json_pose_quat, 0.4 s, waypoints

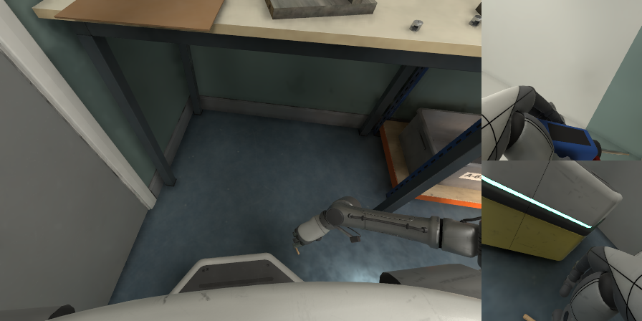R 314 -264 113, 0 0 -100, -25 97 0, 9, tips 17 33 122, 18 68 124, 7 47 80, -11 43 72. L 725 -32 1170, 62 51 -59, -74 15 -65, 35, tips 14 -24 133, 23 -75 136, 6 -75 136, -12 -69 132. Base. Head -5 56. Camera 124 -8 990, 56 -5 -83, -9 -100 0
{"right": {"position": [0.314, -0.264, 0.113], "rotation": [0.002, 0.128, -0.992, 0.001], "gripper": 0.009, "thumb": [0.017, 0.033, 0.122], "index": [0.018, 0.068, 0.124], "middle": [0.007, 0.047, 0.080], "ring": [-0.011, 0.043, 0.072]}, "left": {"position": [0.725, -0.032, 1.170], "rotation": [0.449, -0.651, 0.610, -0.058], "gripper": 0.035, "thumb": [0.014, -0.024, 0.133], "index": [0.023, -0.075, 0.136], "middle": [0.006, -0.075, 0.136], "ring": [-0.012, -0.069, 0.132]}, "base": [0.000, 0.000, 0.000], "head": [-0.089, 0.976]}

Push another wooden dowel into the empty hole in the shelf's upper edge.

{"right": {"position": [0.316, -0.263, 0.061], "rotation": [0.001, 0.128, -0.992, 0.001], "index": [0.017, 0.069, 0.124]}, "left": {"position": [0.725, -0.033, 1.170], "gripper": 0.020, "thumb": [0.028, -0.083, 0.098], "index": [0.022, -0.039, 0.120], "middle": [0.005, -0.054, 0.128], "ring": [-0.011, -0.061, 0.129]}}
